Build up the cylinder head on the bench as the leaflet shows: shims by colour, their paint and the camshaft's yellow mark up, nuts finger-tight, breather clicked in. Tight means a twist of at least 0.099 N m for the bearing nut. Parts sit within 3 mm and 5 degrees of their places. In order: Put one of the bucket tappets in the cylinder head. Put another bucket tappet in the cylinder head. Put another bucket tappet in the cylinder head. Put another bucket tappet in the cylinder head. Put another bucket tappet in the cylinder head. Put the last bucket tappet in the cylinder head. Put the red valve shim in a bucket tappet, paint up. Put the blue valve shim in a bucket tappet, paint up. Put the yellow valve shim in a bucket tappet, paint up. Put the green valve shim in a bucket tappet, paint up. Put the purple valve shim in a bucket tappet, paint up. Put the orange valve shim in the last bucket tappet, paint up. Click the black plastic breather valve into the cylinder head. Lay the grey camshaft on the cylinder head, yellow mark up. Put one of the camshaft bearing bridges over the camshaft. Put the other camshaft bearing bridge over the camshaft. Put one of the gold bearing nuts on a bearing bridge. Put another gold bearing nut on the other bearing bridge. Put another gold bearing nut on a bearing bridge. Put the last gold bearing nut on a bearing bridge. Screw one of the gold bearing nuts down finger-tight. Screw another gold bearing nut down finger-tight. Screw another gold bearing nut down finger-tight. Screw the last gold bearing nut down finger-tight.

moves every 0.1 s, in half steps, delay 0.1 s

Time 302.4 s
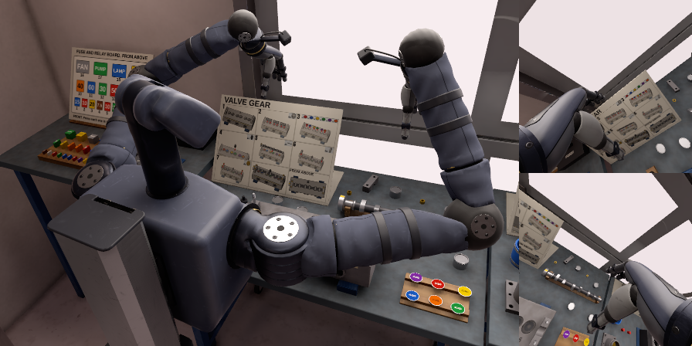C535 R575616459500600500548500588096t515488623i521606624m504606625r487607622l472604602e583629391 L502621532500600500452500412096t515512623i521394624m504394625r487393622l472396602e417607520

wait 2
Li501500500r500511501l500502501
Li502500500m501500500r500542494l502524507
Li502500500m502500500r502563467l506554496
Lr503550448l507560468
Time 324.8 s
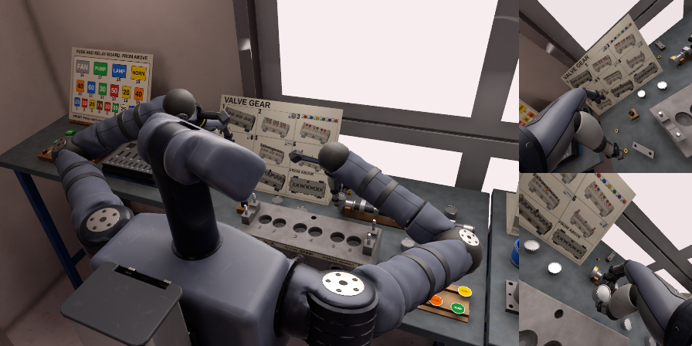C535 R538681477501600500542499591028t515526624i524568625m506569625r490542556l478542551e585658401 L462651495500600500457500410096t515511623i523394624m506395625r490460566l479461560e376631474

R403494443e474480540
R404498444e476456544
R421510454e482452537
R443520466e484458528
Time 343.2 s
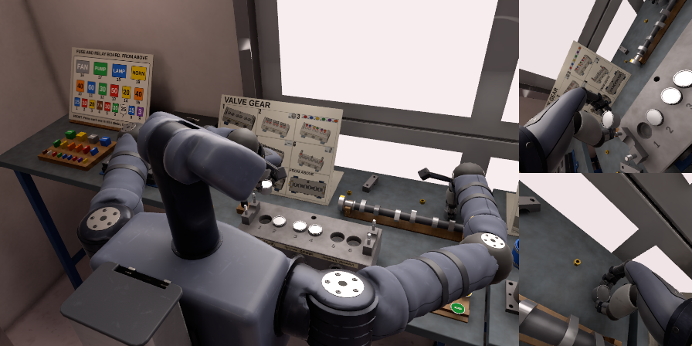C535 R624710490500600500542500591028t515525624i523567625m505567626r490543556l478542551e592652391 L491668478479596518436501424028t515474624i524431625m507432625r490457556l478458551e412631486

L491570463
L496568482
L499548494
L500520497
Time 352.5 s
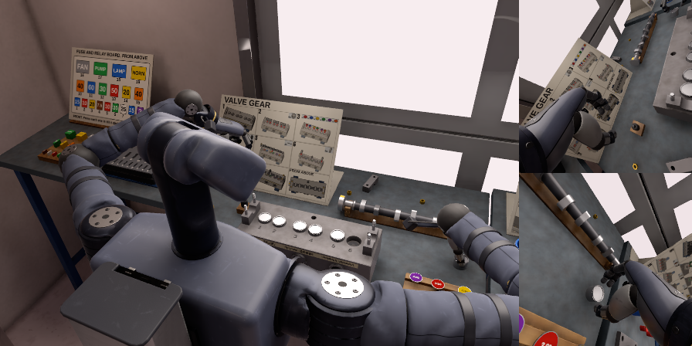C535 R613707443525596488542500591042t514518624i524575625m506576625r490540566l479539559e602644348 L471666513499600500409499457040t514481624i524425625m506426625r490460566l479461560e377637476

R500516500t501512500i500488500m500489500
Rt500512500i500488500m500489500
Rt500504500i500499500m501496500
Rt501506498i499499499m500501499r500500499l500500499
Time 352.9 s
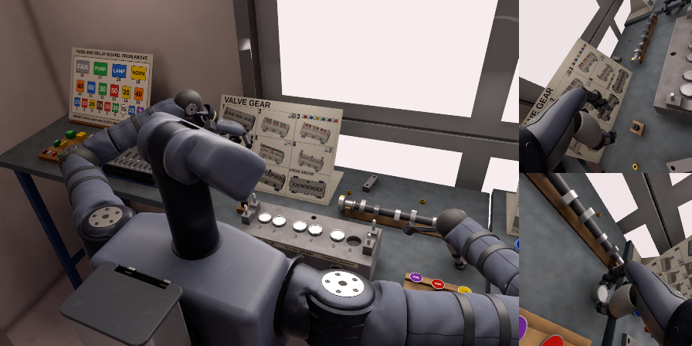C535 R613710443526596489542500591029t515523625i524568626m506568626r490540566l479539559e602645348 L471666514499600500409500457040t514481624i524425625m506426625r490460566l479461560e377637476

Rt502514496i499495498m500498498r500500497l500500497
Rt501512496
R499496502t501513497i499491498m500493498r500500497l501500497
R496474502r500500497
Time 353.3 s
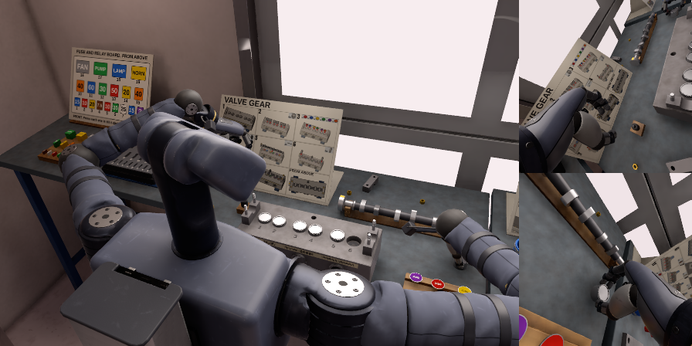C535 R613710443525596488542500591029t515526624i524569626m506570625r490540563l479540556e602645348 L471666513499600500409500457040t514481624i524425625m506426625r490460566l479461560e377637476

R489446501502498501500l501501498
R473422499r500500497l500500498
R454410500500496500500t501514497l500500498
R442410503t502517496i499490498m500493498r500501497l500500498
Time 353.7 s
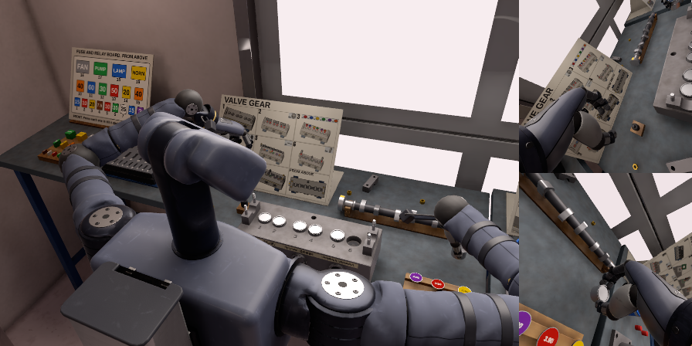C535 R609697443525596490541499591028t515525624i524568625m506569625r490540560l479540554e602643347 L471666513499600500409499457040t514481624i524425625m506426625r490460566l479461560e377637476

R434416504498496499500t502518495i499489497m500492497l500501498
R426422504500496500500t502519495m500491497
R421426504499496502500i498489497r500501499l500501499e504476534
R418430505499496502500l500501499e500474543
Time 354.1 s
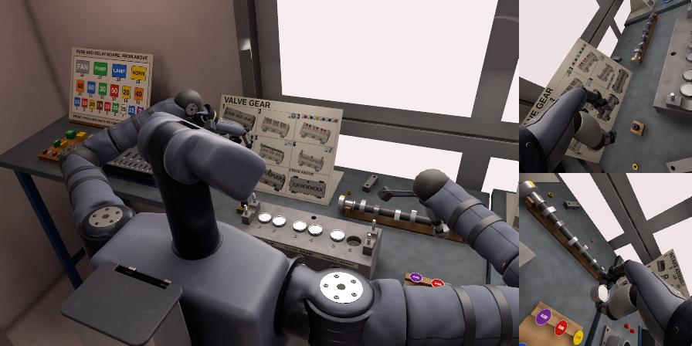C535 R594679444526596490539499592028t515525624i524568625m506569625r490541557l478541552e602639350 L471666514499600500409499457040t514481624i524425625m506426625r490460566l479461560e377637476

R412434506500496500500e498476554
R408442505499496502500r499501499e497478563
R407448506497496500500e496472568
R402460505500496500500
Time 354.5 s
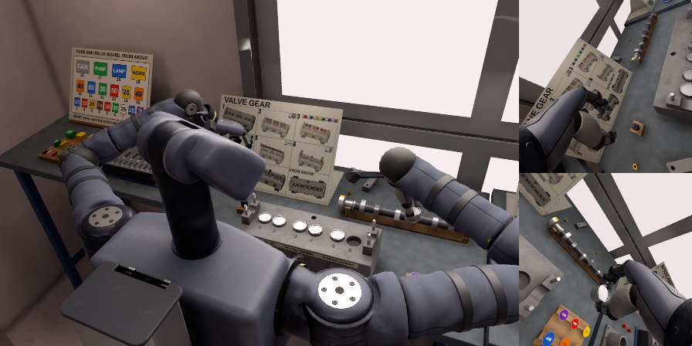C535 R575666445526596491536499593028t515525624i524568625m506568625r490542556l478542551e602634360 L471666514499600500409500457040t514481624i524425625m506426625r490460566l479461560e377637476

R398474505500496500500
R400500506499496502500
R407530506499496502500
R429564503500496500500
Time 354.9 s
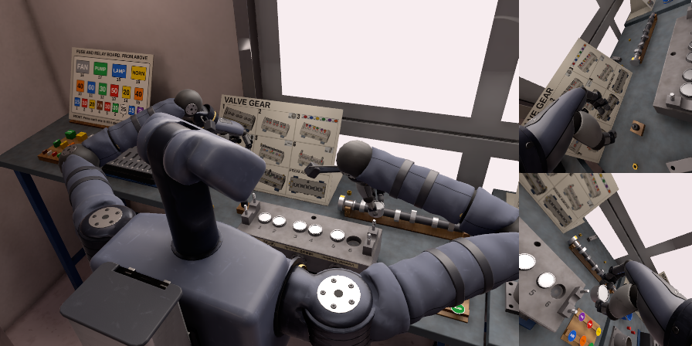C535 R553663446526596492533499595028t515525624i524568625m506568625r490542556l478542551e599629378 L471666513499600500410500457040t514481624i524425625m506426625r490460566l479461560e377637476

R453584502500496500500
R477580500499496502500e494536518
R490564500e496528505
R497536498e501514498
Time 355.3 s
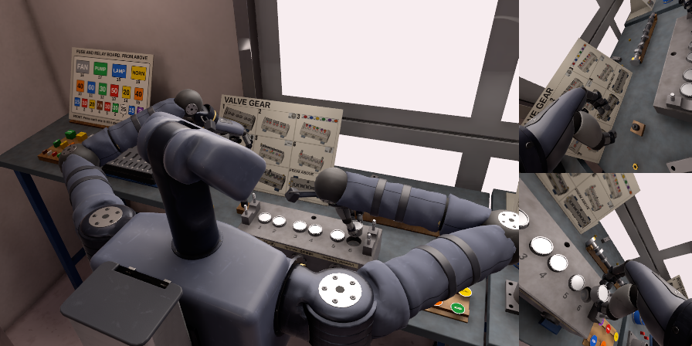C535 R545679446526596492530500595028t515525624i524568625m506568625r490542556l478542551e596636388 L471666514499600500409500457040t514481624i524425625m506426625r490460566l479461560e377637476

R498512499e501506498 Le503506500
Le496494499
hold
hold
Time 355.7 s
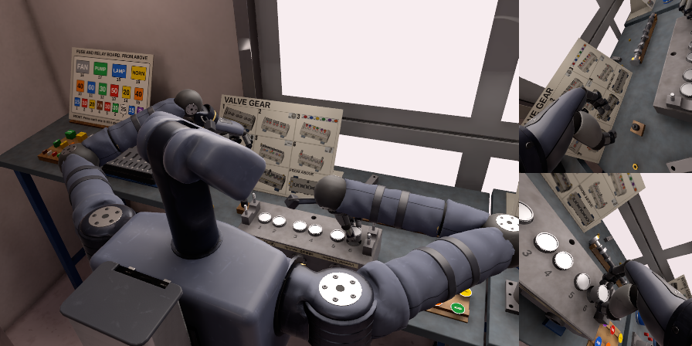C535 R544682446526596492530500595028t515525624i524568625m506568625r490542556l478542551e596638388 L471666514500600500409500457040t514481624i524425625m506426625r490460566l479461560e377637476

R500506500501500498500
R500514500
R498518499
R501516498
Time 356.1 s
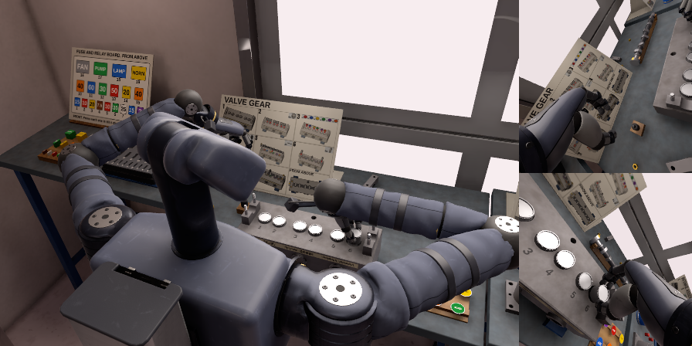C535 R544684446527596492530499595028t515525624i524568625m506568625r490542556l478542551e596639388 L471666514499600500409500457040t514481624i524425625m506426625r490460566l479461560e377637475

R501514498
R500512500
hold
R500502500
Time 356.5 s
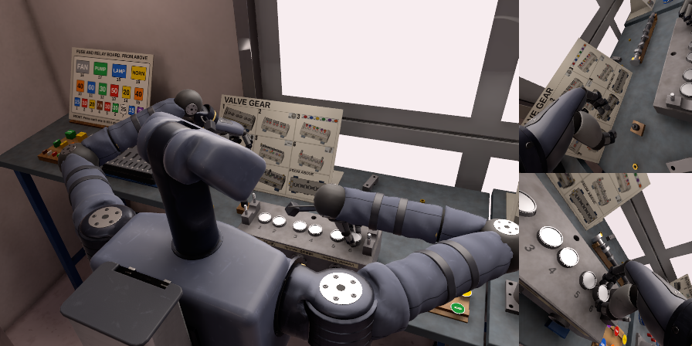C535 R544687446527596492530499595028t515525624i524568625m506568625r490542556l478542551e596641388 L471666514499600500410500457040t514481624i524425625m506426625r490460566l479461560e377637475

hold
hold
R501502498t501510498i499495499m500496499
Rt500499500i500499500m500499500
Rt500499500i500502500m500501500
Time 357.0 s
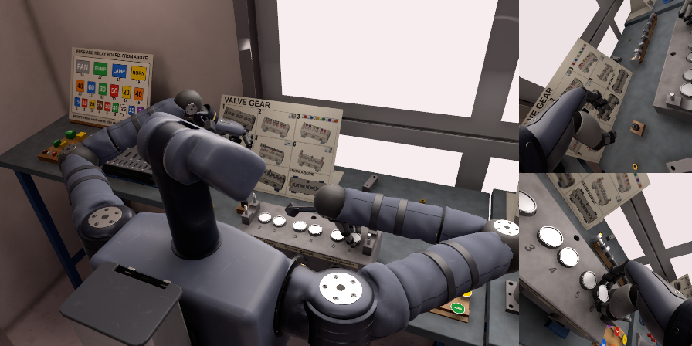C535 R544687446527596493530499595029t515525624i524568625m506569625r490542556l478542551e596641388 L471666513499600500409500457040t514481624i524425625m506426625r490460566l479461560e377637475

R500496500i500501500
R500474500t500500499i500502500m500501500
R503446500m500501500
R513422493502496504500t500499500i500501500m500501500r500499502l500499501
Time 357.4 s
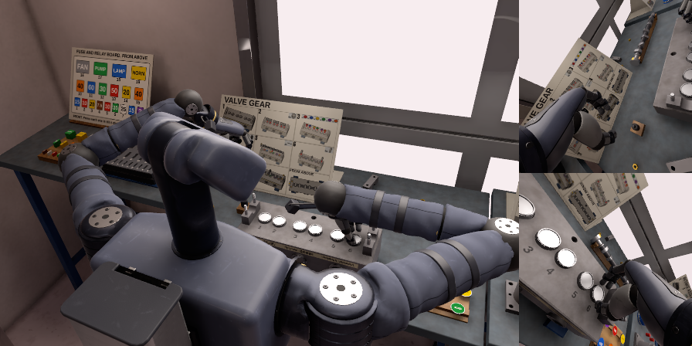C535 R544684446527596492530499595031t516524624i524570625m506570625r490542556l478542551e596640388 L471666514499600500409499457040t514481624i524425625m506426625r490460566l479461560e377637475

R528412486501492508500r500500504l500499504e522458442
R551432476501490511500r500499503l500499503e528472408
R573464468501492511500r500499506l501499505e529494381
R585502462501492511500e522512360
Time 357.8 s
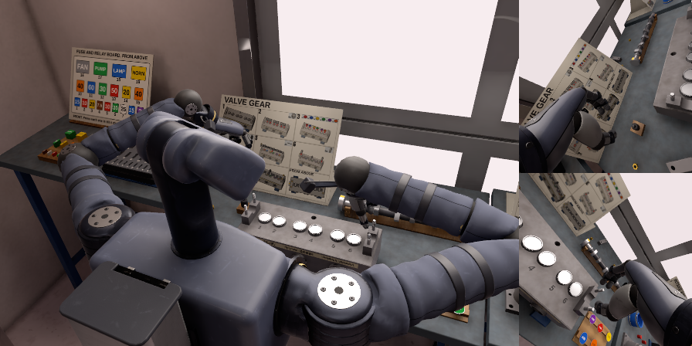C535 R552668443521598495525500597033t515523624i524571626m506571625r490541560l478540554e600633376 L471666514500600500409500457040t514481624i524425625m506426625r490460566l479461560e377637475

R588530462503490512500r500500504l500500503
R587548463503490512500l500500502
R582556465503490512500r500500502
R578564467503490512500
